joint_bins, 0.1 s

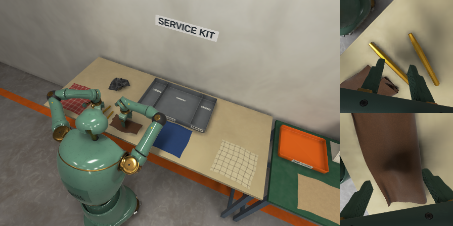R joints 132 13 -100 103 -98 98 -33, 464 -1 72, -1 0 -100, 100 -2 -1, 85. L joints 121 54 -84 127 148 -122 61, 436 213 84, 1 0 -100, 82 57 1, 40. Torso joints 156. Base. Camera -242 -561 1287, 59 19 -78, 38 -92 7

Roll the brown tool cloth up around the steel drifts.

128 123 128 120 129 129 124 211 131 132 125 125 129 127 134 98 128 128 128 128
